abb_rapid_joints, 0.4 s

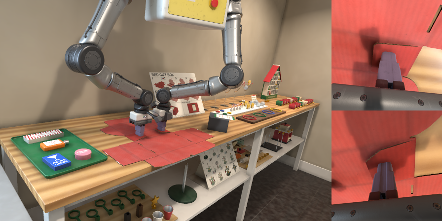R joints -25 2 -44 91 -17 -72 30, 100 2 884, 0 0 -100, 29 -96 0, 0. L joints -17 31 -64 102 -3 -67 85, 59 138 884, 0 0 -100, -29 96 0, 0. Torso joints 758. Base. Camera -892 542 1281, 84 -47 -26, -46 -88 11
T_ROB_R: MoveAbsJ [-25.1,1.7,-44.0,90.7,-16.8,-71.9,30.2], vmax, fine, tool0;
T_ROB_R: g_MoveTo 0.0;
T_ROB_L: MoveAbsJ [-17.1,31.4,-63.6,102.3,-2.5,-67.2,85.4], vmax, fine, tool0;
T_ROB_L: g_MoveTo 0.0;
Set_torso [758.2];
Set_base [0.0,0.0,0.0];

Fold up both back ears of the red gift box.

T_ROB_R: MoveAbsJ [-31.8,6.3,-44.5,108.5,-17.8,-81.4,28.0], vmax, fine, tool0;
T_ROB_L: MoveAbsJ [-22.1,37.3,-64.3,117.6,-5.7,-75.4,87.9], vmax, fine, tool0;
Set_base [0.1,0.0,0.0];
